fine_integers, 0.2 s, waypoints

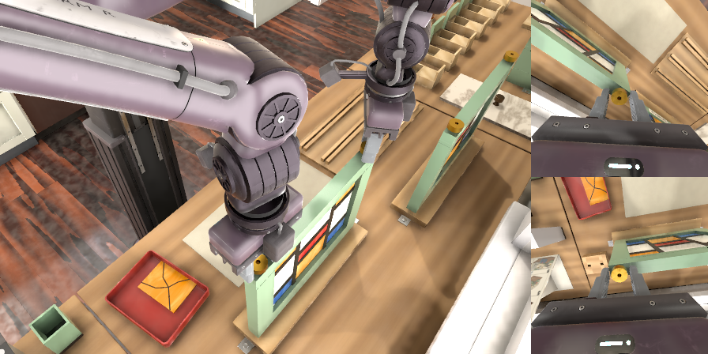R 446 -141 277, 0 0 -100, 6 100 0, 34. L 446 146 276, 0 -1 -100, -53 85 0, 34. Base. Camera 615 -325 766, -41 48 -77, 76 65 0
44590,-14059,27726,-899,-31403,65,3401,44571,14567,27635,8617,-30189,76,3400,0,0,0

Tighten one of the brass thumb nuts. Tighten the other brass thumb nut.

44539,-14083,27671,6583,-30711,67,3401,44589,14598,27632,15533,-27249,-43,3400,-9,9,2
